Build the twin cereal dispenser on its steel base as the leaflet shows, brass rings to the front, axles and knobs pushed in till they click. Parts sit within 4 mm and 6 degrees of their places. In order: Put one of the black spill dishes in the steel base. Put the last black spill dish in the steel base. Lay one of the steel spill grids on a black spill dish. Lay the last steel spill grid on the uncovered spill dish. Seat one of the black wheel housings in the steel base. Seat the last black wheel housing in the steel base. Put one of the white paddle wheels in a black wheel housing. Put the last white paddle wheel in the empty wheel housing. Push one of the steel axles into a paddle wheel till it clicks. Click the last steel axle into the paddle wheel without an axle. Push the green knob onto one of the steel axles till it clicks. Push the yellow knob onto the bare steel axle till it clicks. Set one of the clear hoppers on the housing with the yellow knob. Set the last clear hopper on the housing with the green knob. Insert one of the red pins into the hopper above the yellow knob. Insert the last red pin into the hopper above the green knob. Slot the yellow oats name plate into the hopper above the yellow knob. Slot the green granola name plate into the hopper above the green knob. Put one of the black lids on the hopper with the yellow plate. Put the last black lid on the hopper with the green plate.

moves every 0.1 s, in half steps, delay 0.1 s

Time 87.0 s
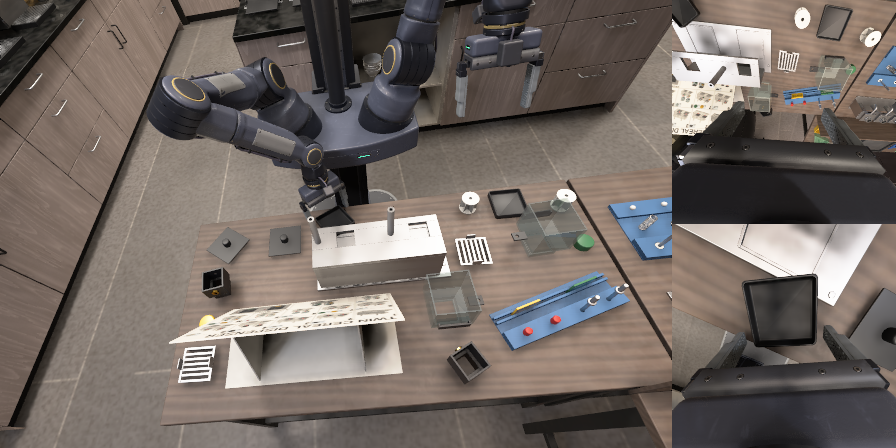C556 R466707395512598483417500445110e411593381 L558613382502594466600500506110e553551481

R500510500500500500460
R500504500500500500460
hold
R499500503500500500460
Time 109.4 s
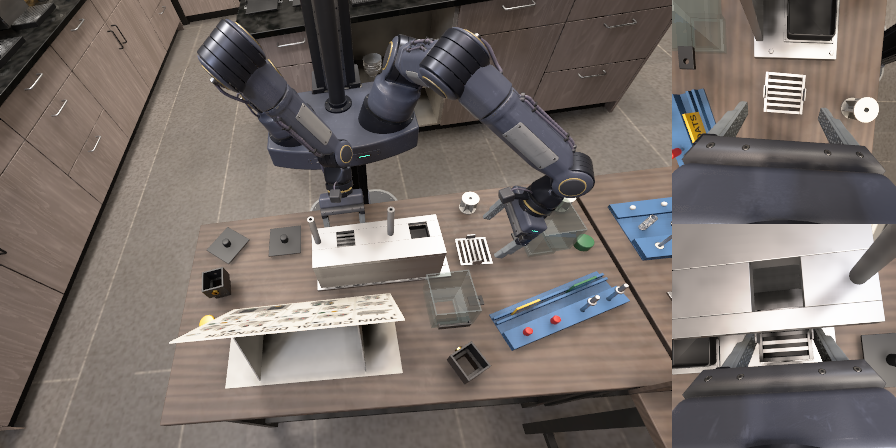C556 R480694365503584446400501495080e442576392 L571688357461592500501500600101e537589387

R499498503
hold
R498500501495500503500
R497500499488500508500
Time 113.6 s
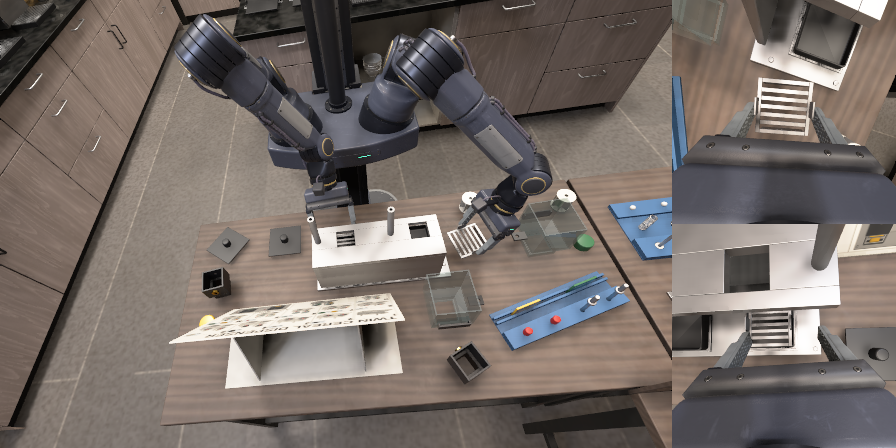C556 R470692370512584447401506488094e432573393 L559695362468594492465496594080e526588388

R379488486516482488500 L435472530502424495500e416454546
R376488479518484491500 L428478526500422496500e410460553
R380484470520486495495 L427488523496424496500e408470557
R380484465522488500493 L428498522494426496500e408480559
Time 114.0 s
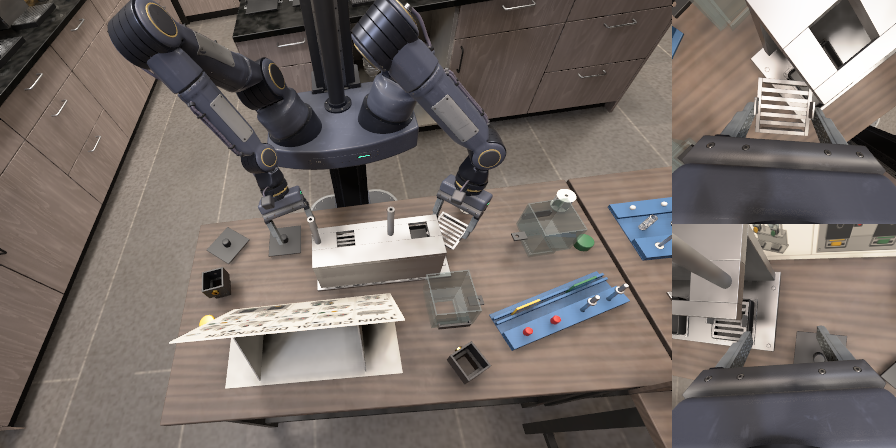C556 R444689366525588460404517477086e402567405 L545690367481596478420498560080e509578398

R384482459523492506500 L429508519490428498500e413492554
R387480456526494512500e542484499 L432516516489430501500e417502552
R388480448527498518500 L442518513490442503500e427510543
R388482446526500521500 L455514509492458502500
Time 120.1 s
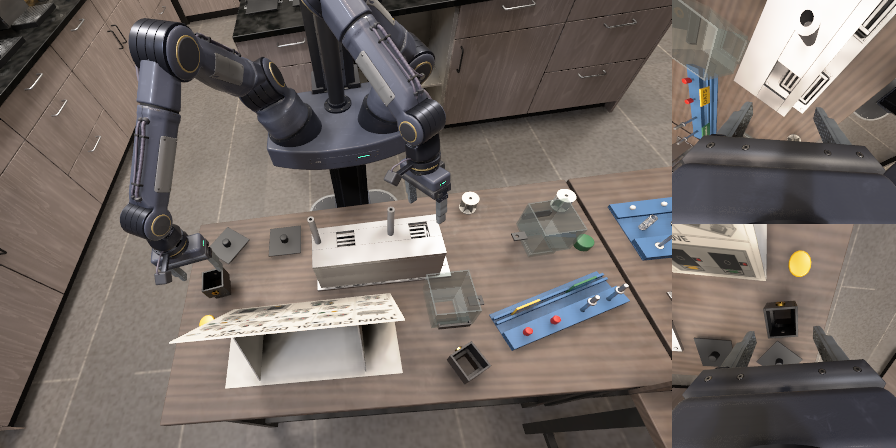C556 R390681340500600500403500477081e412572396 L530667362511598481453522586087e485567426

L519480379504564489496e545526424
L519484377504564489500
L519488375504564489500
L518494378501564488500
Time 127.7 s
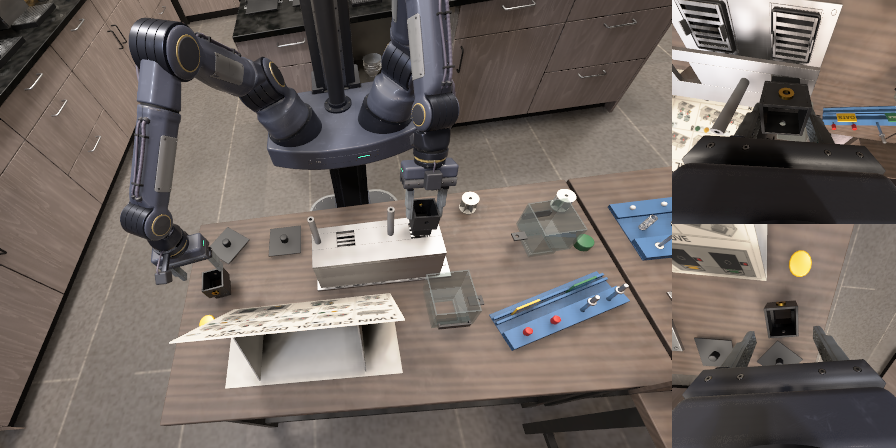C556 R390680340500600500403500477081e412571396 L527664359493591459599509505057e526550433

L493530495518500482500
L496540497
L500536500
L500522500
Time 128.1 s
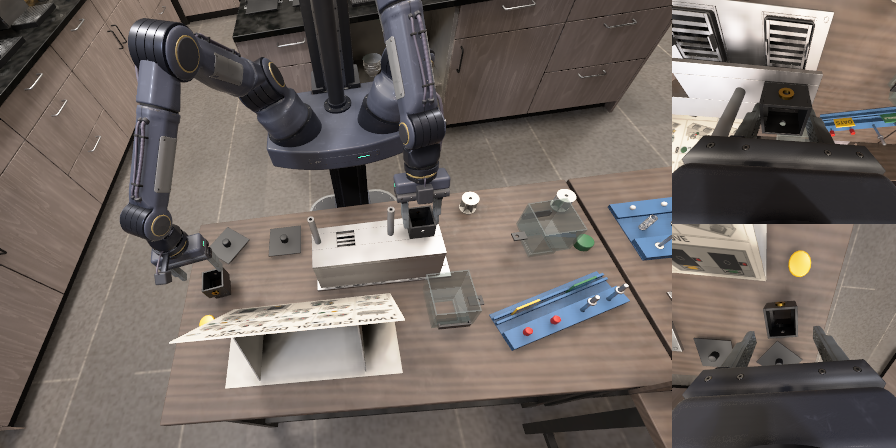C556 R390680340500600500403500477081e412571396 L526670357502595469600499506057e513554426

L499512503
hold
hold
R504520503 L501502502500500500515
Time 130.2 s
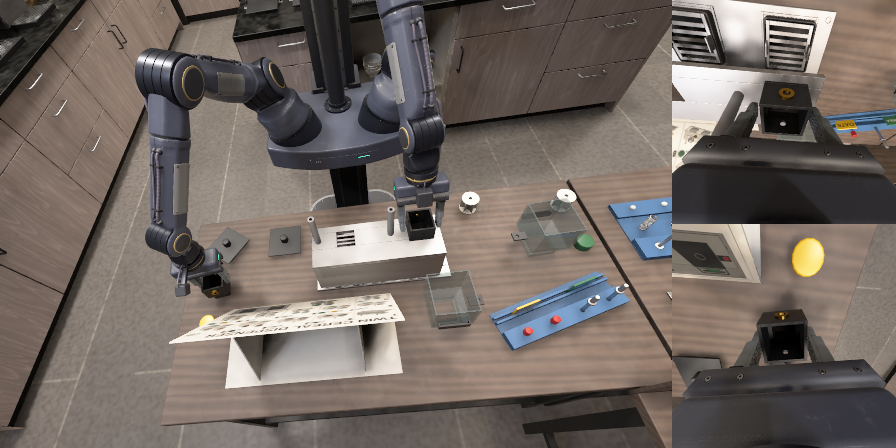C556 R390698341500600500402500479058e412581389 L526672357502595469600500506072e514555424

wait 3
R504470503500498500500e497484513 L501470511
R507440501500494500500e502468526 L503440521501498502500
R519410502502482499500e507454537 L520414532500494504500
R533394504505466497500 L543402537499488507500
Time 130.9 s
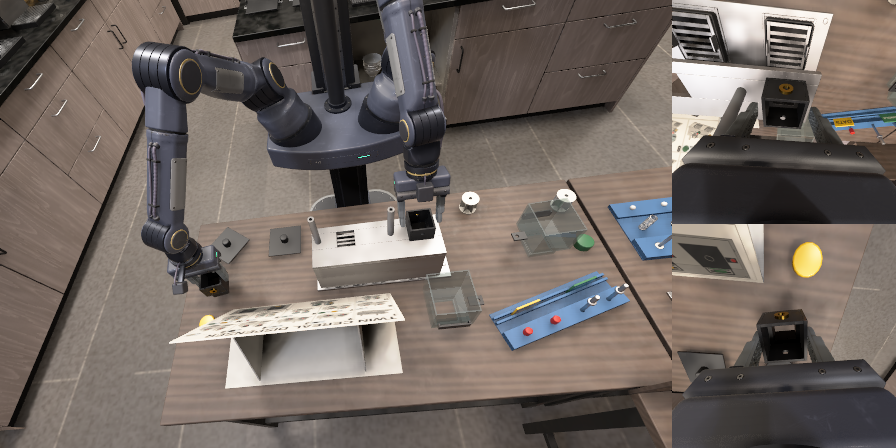C556 R391693341500600500403500477058e412577391 L526666358502595469600500506072e514553430

R549390500507452496500 L562396539498488510500e549468590
R558400500509442496500 L574398542499492507500e560476591
R564412499508436494500 L575402543499502503500e569484591
R567420500505436493500 L573406544499510498500e566494588
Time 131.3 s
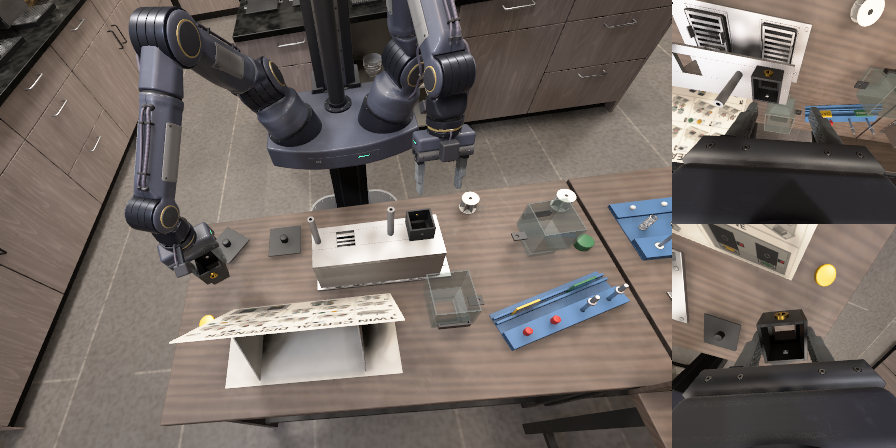C556 R400671341502600505415504448058e414567400 L537645366499595468599506513072e523546449

R571430499503438492500 L567410545498512496500e528498575
R577438498503438492500 L564408544497512495500e481500556
R582448495499438494500 L553412541499508494500
R593454494496432493500 L544420539498502492500
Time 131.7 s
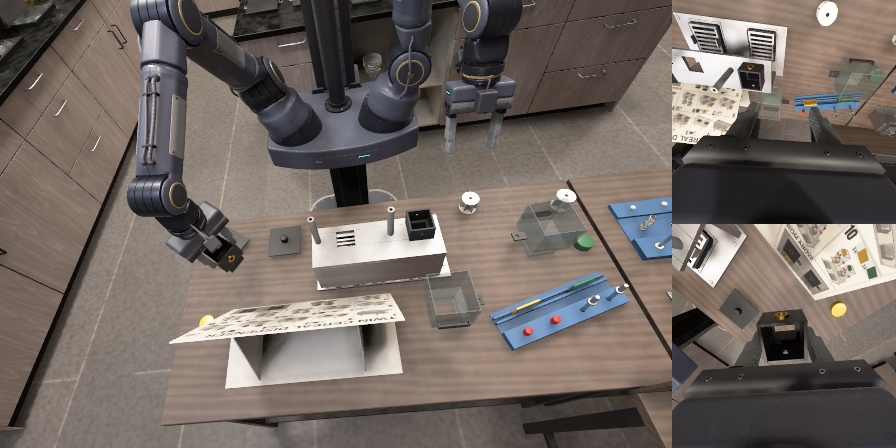C556 R414657340504600509447510416058e416563405 L551627375497594467600505505072e530545465

R604458493495430494500 L532438533499498494500
R606466494493432495500 L520460523497496495500
R610472497491432495500 L512476514
R613472502492430497500
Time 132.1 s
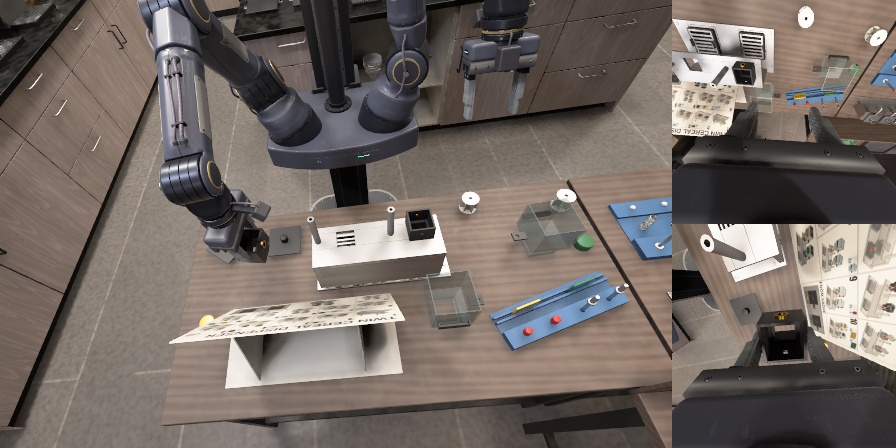C556 R435648338504600508493508401058e420561406 L558614381501594466600501505072e522546471

R612472510492432497500 L502496504
R610474515493432499500
R609478522493430499500
R601488528495428498500
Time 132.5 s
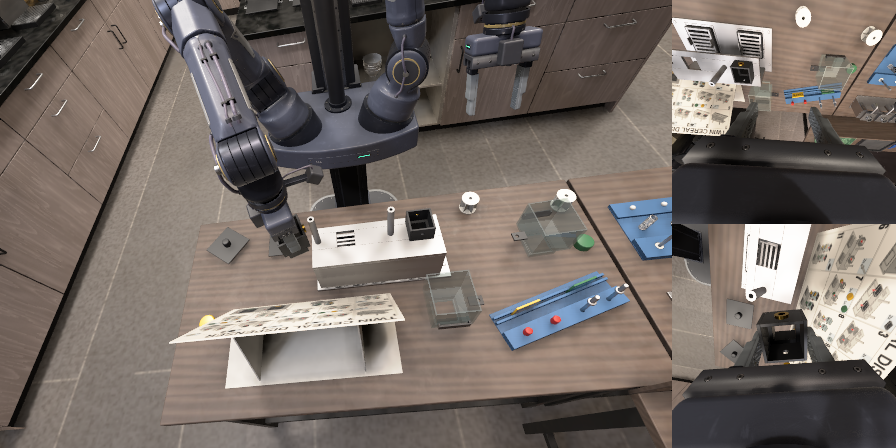C556 R458643339503600503542502409058e427561406 L558612382502594465600500506072e521546471

R586506534496424500500
R569528540496418500500
R548548543496418502500
R528564544498420501500
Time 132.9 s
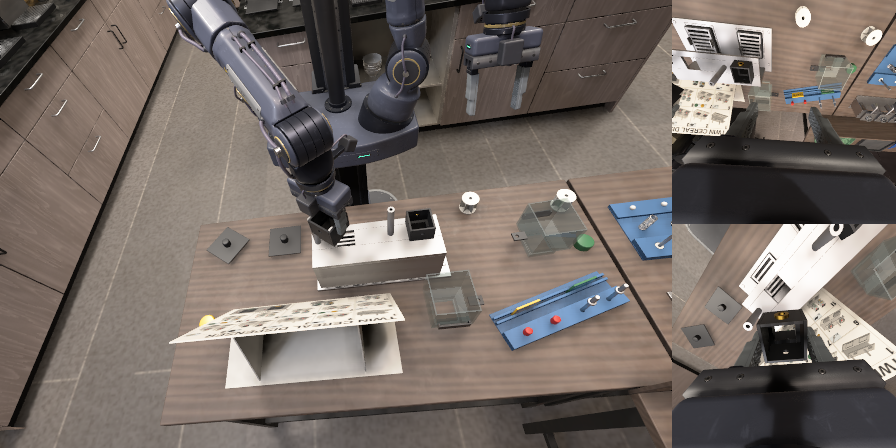C556 R478645347501600501587499452058e432561406 L558612382502594465600500506072e521546471

R516566541498428501500
R504556531498446501500e490512485
R501540524500462500500
R499528516500474500500
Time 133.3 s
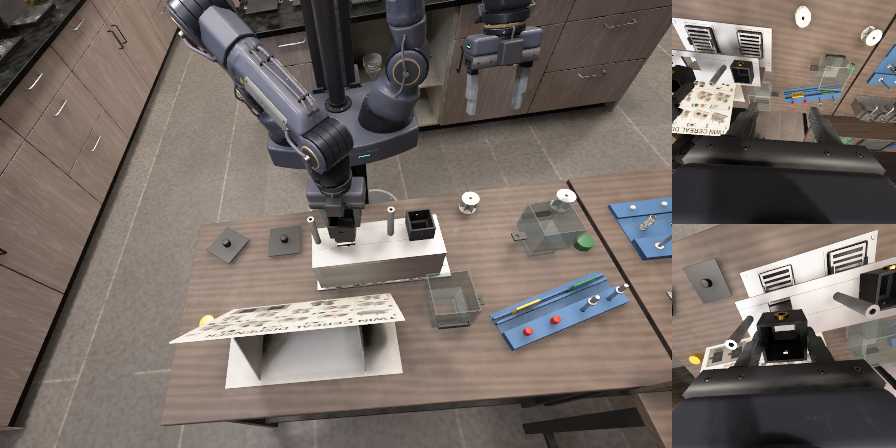C556 R481658354500600500600500496058e431563403 L558612382502594465600500506072e521546471

R498514510500486500500
hold
R499500503
R499498503500500500500
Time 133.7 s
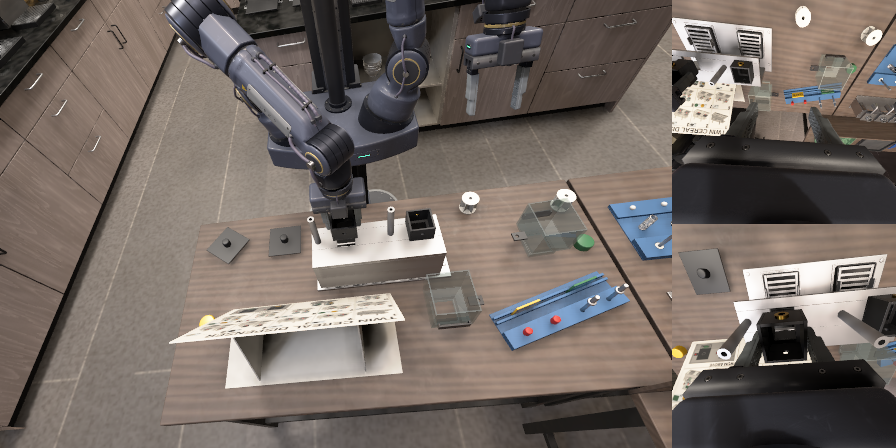C556 R481661356500600500600500505058e431564402 L558612382502594465600500506072e521546471

hold
hold
R498498501
R496498502 L496500502
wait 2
R498498501
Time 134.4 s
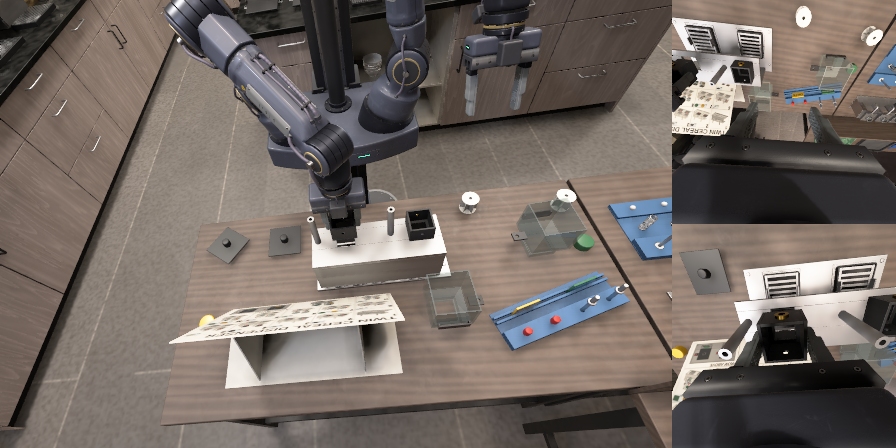C556 R480661356500600500600500505058e431564403 L558613382502594465600500506072e521546471

hold
R498500501499500498500
R497500504492500493500
R494502505486500485500
R494502505485500483500
R496502504489500487500
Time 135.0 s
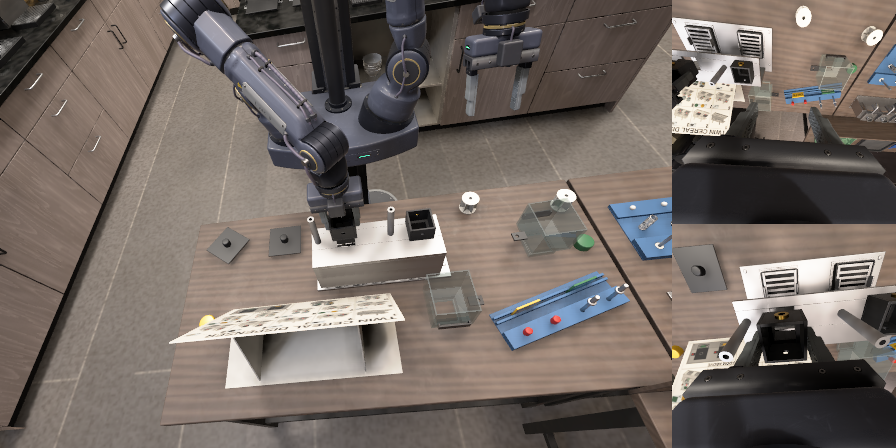C556 R480662356507600494600494506058e426561406 L558613382502594465600500506072e521546471

R497506504495500494500
R497512504
R495508507
R492504511
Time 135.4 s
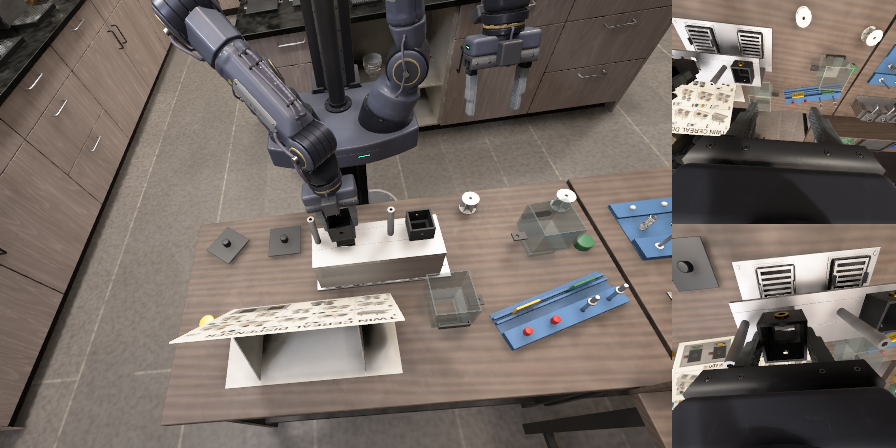C556 R479663356511599490599490506058e425561406 L558613382502594465600500506072e521546471

R496504504508500512500
R506512495518500522500
R508528494519500520500
R504540496
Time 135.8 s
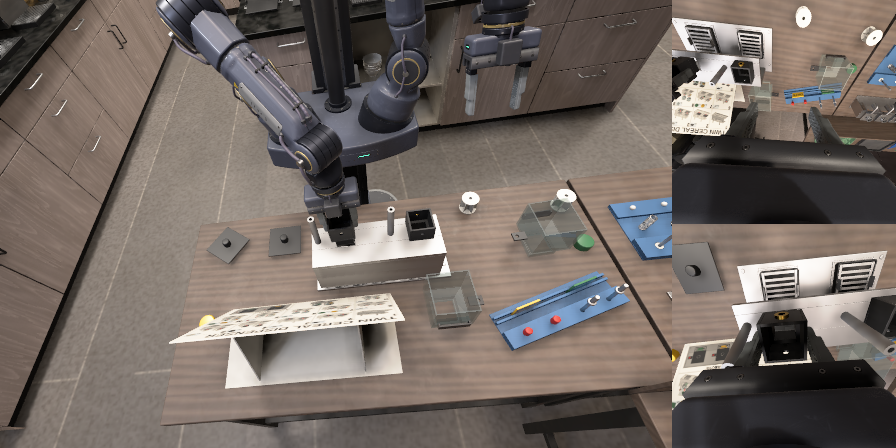C556 R480665356502600498600498505058e431565401 L558613382502594465600500506072e521546471

R500534500
R501522502
R501512502
hold
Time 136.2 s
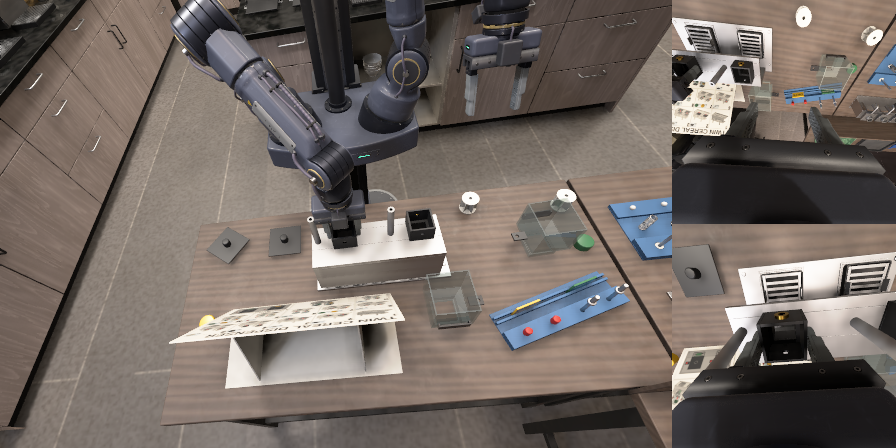C556 R480672356500600500600500505058e433567399 L558613382502594465600500506072e521546471

hold
R500502500499500498515
R500500500
hold
hold
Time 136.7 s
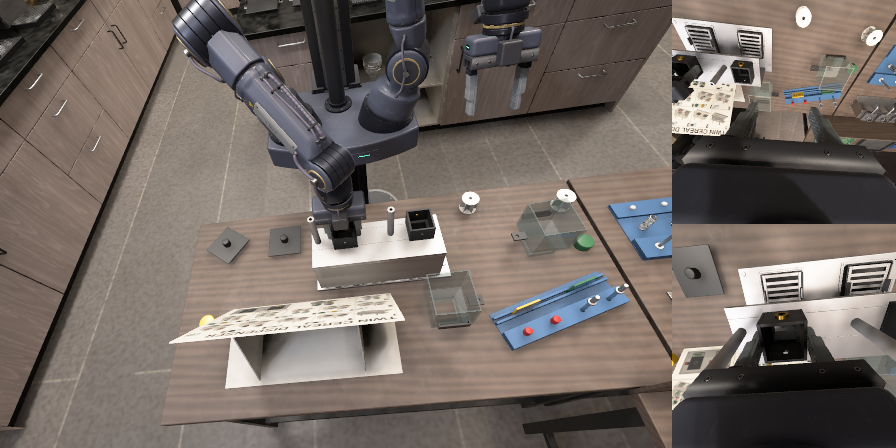C556 R480672356500600500600500505058e433567399 L558613382502594465600500506072e521546471

hold
hold
R499496503
hold
hold
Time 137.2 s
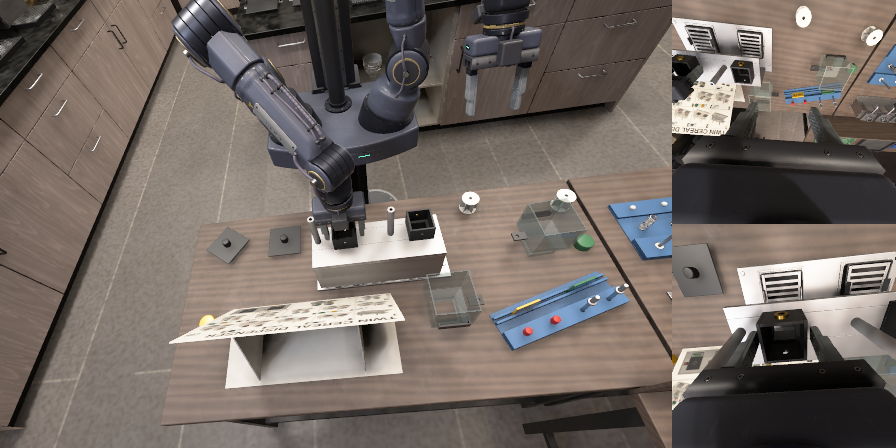C556 R480672355500600500600500505073e433567399 L558613382502594465600500506072e521546471

hold
R499472503 L517516507497488508500
R498444505 L536536514495472518494
R501418520501508502500 L556556519492458529500e516496474
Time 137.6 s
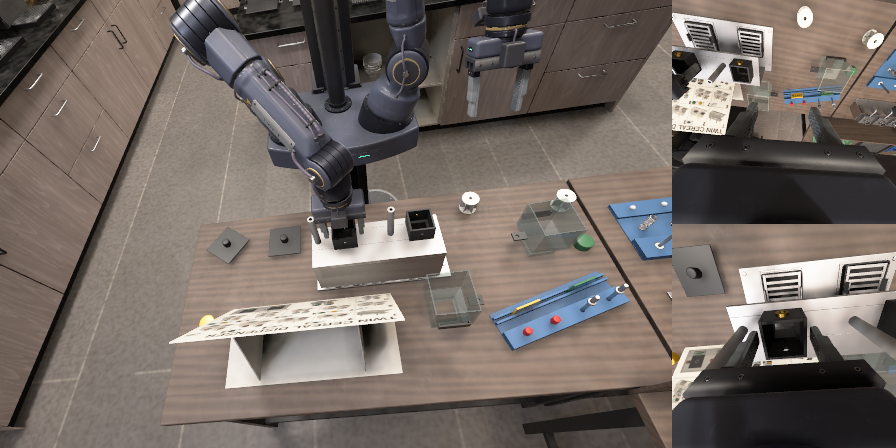C556 R480668355501600500600499505073e433566399 L560615382500593465599504511072e521546471

R499406538504516503500 L569570522489448537483e530496465
R477406554504520503500 L575576525491442540500e548496456
R450412562501518502500 L576578527493442544490e565498450
R423420556498510501500 L575578525494442543500e584504454
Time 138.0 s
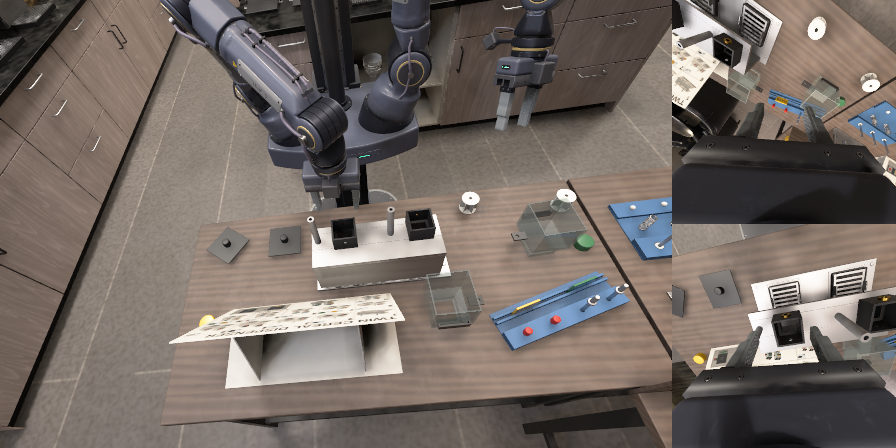C556 R476648365499600501600501493073e425556414 L577632387489589456580535550047e532545461

R405428542495504498500 L577578525495444545491e611514476
R395434532492498497500 L577576525496444546500
R392436529491494495500 L578574526499446547492
R388440526489494496500 L578574526502448548500
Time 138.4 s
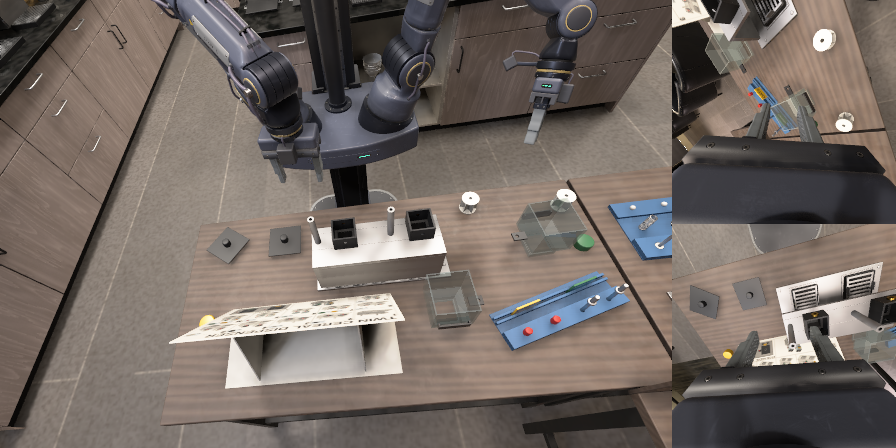C556 R458635372501600496600499493073e412551429 L591646391480583448544555571031e551548460

R384442522487494497500 L579576525503448552491e652588572
R380446515486494498500 L579578524504448554500e632600564
R382452509484492499500 L577578525506450553492e613608558
R378454502479492502500 L579578524507452555500e600618553
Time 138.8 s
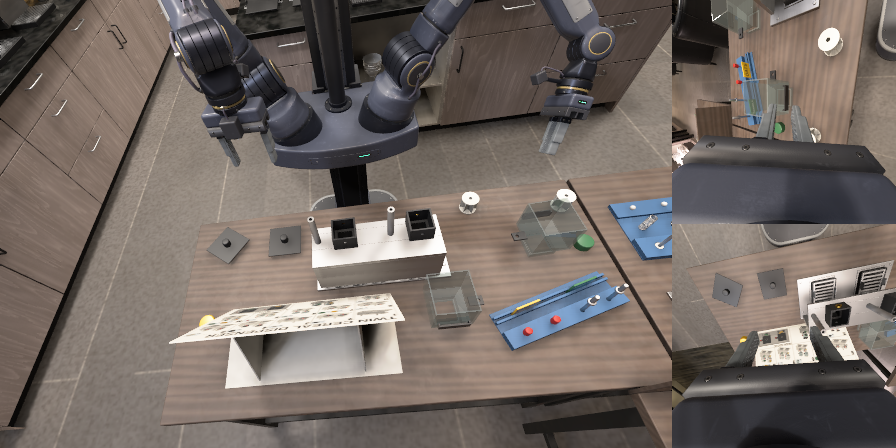C556 R432622376505599485600495498073e399551456 L610665397469574440487559580013e588571477

R386454496476492505500 L579578525510454556500e586626547
R404460491476492505500 L579578525510456557500e572632538
R428470491480494505500 L577576525512458556500e558626523
R454480492485496505500 L573574522513460558500e548630512
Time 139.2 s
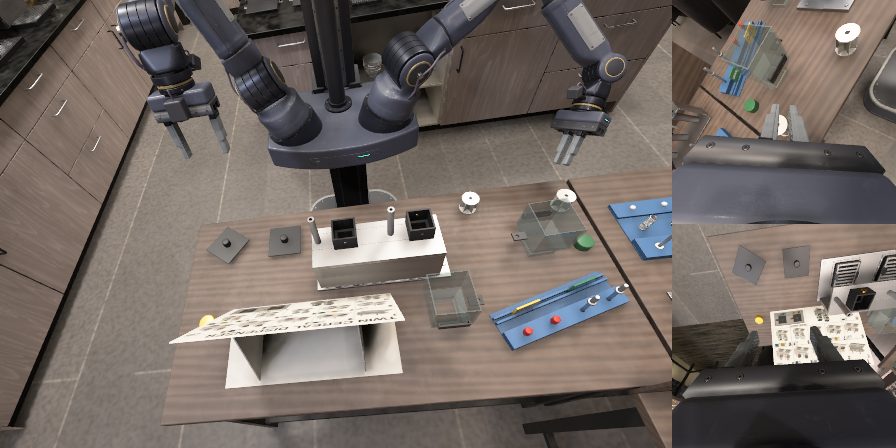C556 R414615375504596471600497504073e397552467 L624679401461565435447542573013e601592484

R468488494491498504500 L573574522515462557500e541640506
L563562518512470547500e528620497
L547548515511476537500
L529530510507484523500
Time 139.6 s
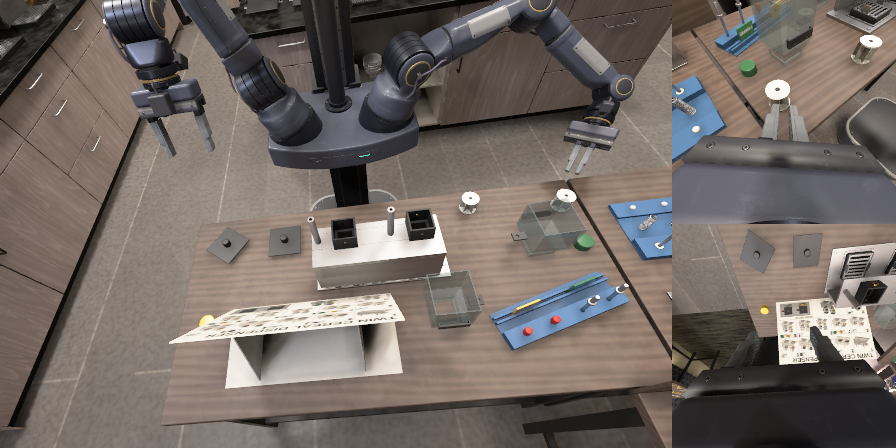C556 R409612374502594466600500506073e397553471 L639694406454555430419507558013e610622484

L517516507504490513500
R496500502 L508506503501496506500
hold
L500498500500500500500
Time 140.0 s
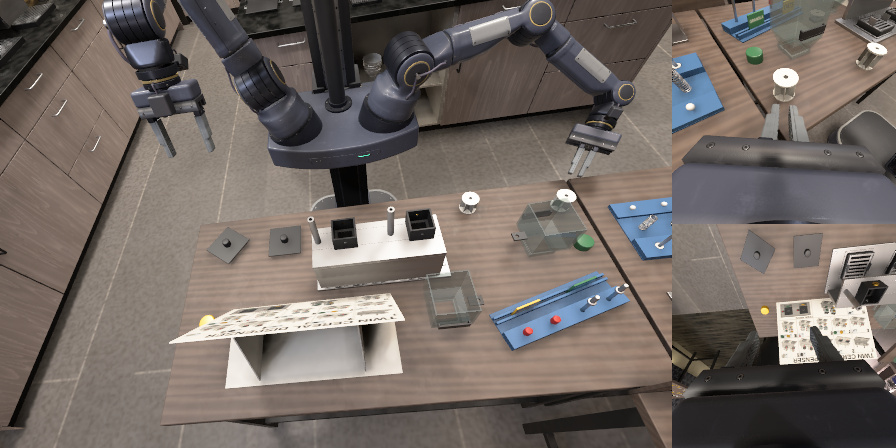C556 R409613374502594466600500506073e397553471 L642697407453553429416500555013e611626482

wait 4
R497500499
R497502499 L497496499
hold
hold
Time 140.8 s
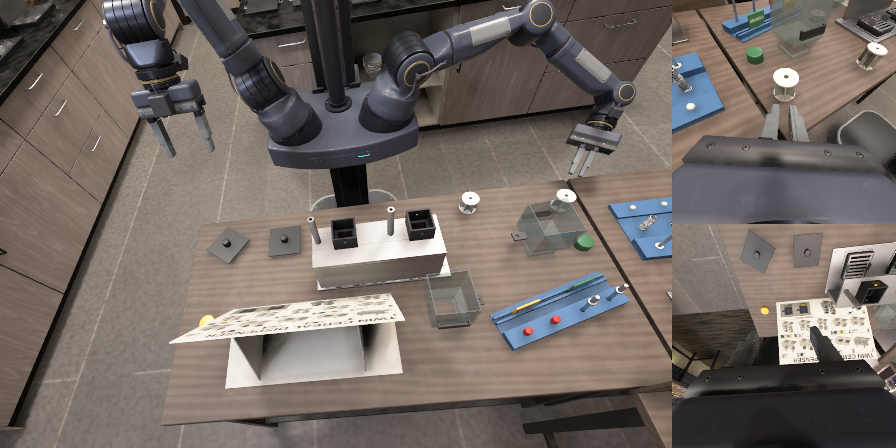C556 R409613374502594466600500506073e397553471 L642697407453553429416500555013e611626482

hold
L488510486500498500500
L478522473
L471528463500498500500
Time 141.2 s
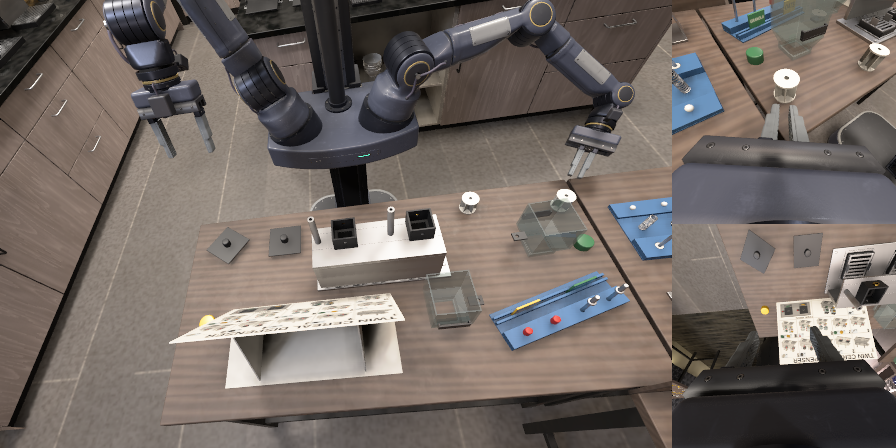C556 R409613374502594466600500506073e397553471 L641698405454553429416500554013e611626482

L471528463502496499500
L474524466
L479520470
L485514478
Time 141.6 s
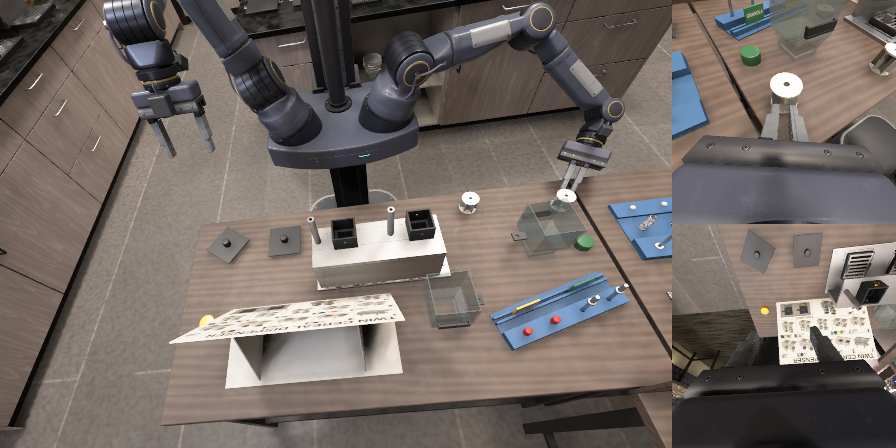C556 R409613374502594466600500506073e397553471 L635704397455553428415500553013e611628480

L489508487499500498487
L493504495
L496502497
L497500499
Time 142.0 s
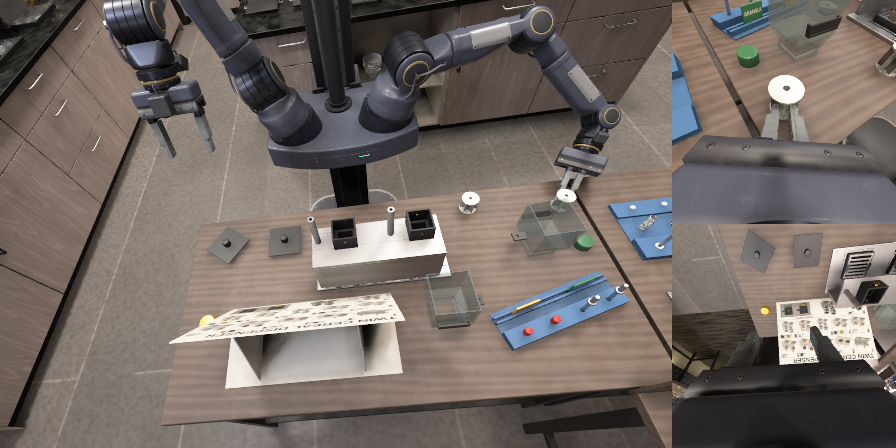C556 R409613374502594466600500506073e397553471 L634706395455553428415500553012e612630479

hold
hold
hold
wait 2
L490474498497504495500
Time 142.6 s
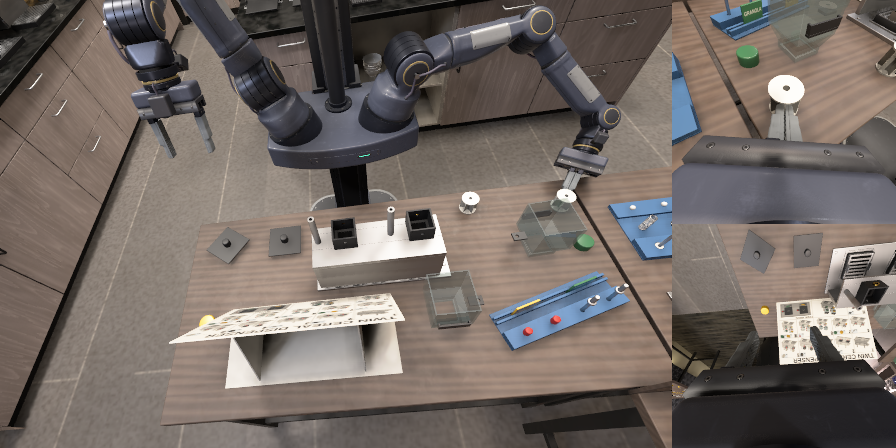C556 R409613374502594466600500506073e397553471 L634706394455553428415500553001e612630479

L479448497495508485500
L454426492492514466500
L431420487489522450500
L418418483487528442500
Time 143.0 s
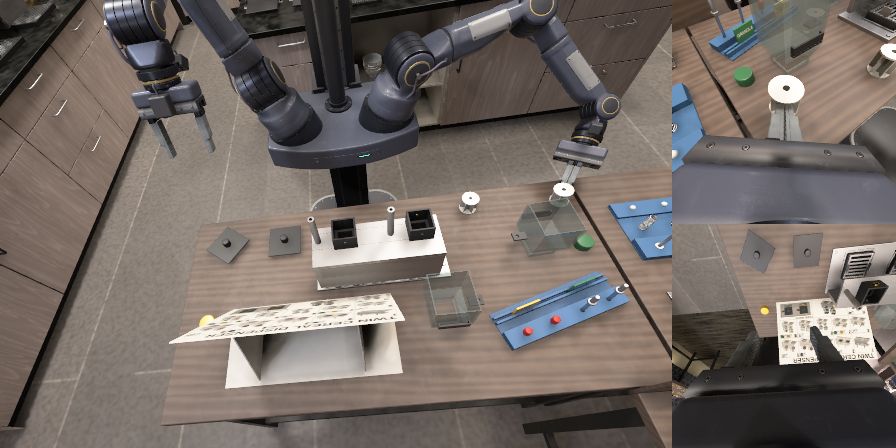C556 R409613374502594466600500506073e397553471 L627695393459558429421516559001e610621483

L416422483486532440500
L412424483488534439500
L411424482489536441500
L410428480491538442500
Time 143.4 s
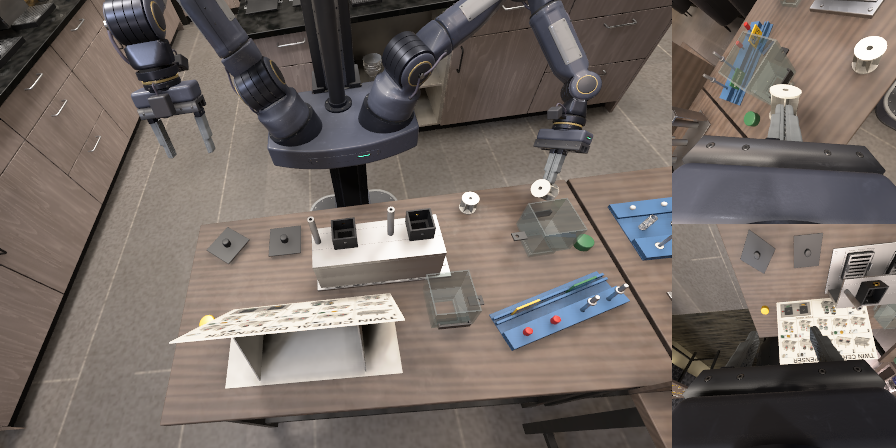C556 R409613374502594466600500506073e397553471 L608678389472568432456554572001e600595490

L407430479493540441500
L405434480493540441500
L403436479495542440500
L404444478497544444500
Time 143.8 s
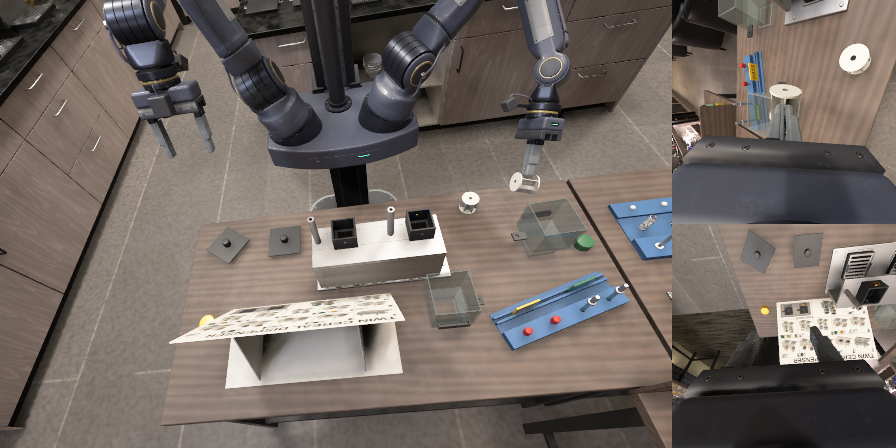C556 R409613374502594466600500506073e397553471 L591666385482574435498566575001e592580487

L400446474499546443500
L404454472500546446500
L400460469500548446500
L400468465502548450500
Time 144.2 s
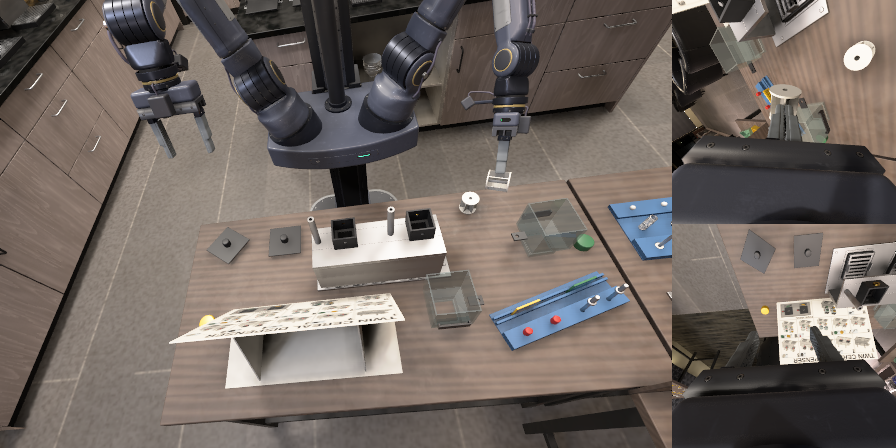C556 R409613374502594466600500506073e397553471 L571655379493579439548556567001e575560477

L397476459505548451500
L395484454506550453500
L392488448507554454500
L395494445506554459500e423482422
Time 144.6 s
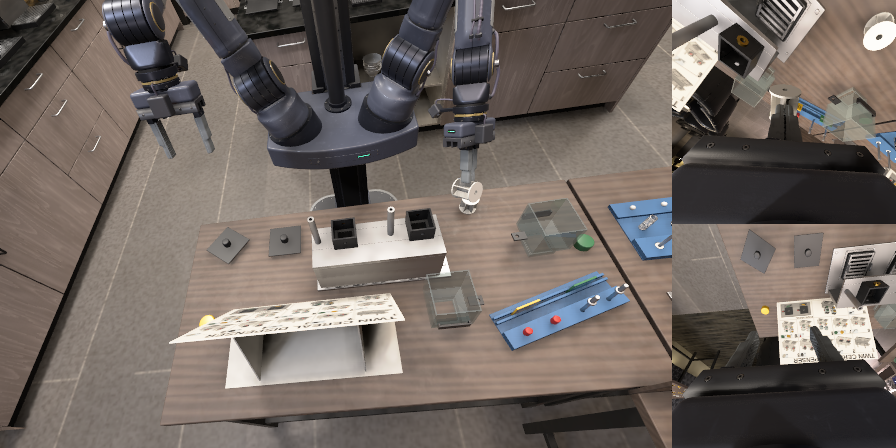C556 R408613374502594466600500506073e397553471 L547651369501583444588526540001e555549459

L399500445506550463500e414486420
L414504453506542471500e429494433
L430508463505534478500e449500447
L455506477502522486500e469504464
